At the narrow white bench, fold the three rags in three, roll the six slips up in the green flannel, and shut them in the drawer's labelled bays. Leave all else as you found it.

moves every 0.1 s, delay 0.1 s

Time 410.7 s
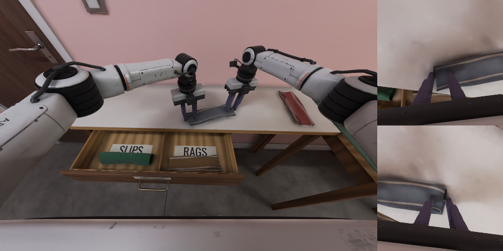C552 R555618368494600498596506529035e586543299 L502618353506600502596494529035e441540304 E500552

hold
R499502500500500500497 L501501501500500500497
R497502499 L503501501
R496502499500500500497 L504501501500500500497
R497502499500500500497 L503501501500500500497
L502501501500500500497
R499502499500500499497
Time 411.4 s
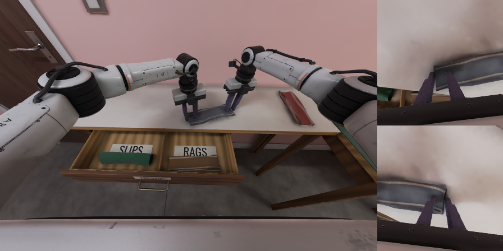C552 R554618368494600499596506529029e585543299 L503618353506600502596494529032e442541304 E500552

L500501500500500500497
R500502500499500500497
L500501500500500500497
R500502499500500500497
L500501500499500500497
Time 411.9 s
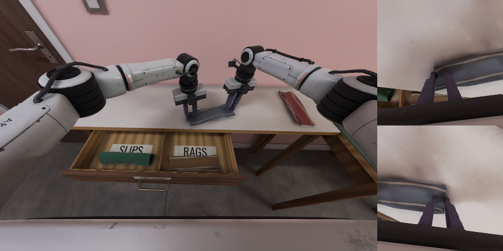C552 R554618368494600498596506529024e585543300 L503618353506600502596494529024e442541304 E500552

R500502500500500500497
L500501500500500500497
R500502500499500500497
L499502501500500501497
R500502499500500500497
